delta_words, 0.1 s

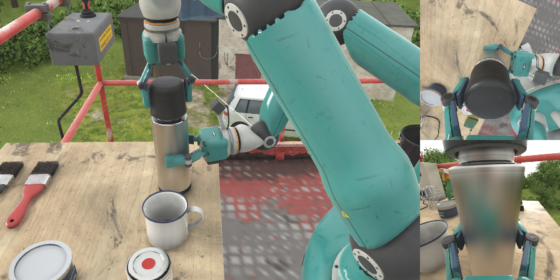R -99 455 662, -96 0 -27, -27 0 96, 72. L -88 329 667, 0 100 0, 96 0 29, 72. Camera 562, 0 54 84, 100 1 0

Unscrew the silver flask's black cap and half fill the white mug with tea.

R right 2 away 2 tipaway 0 close 9 L left 1 up 5 tipaway 0 close 9
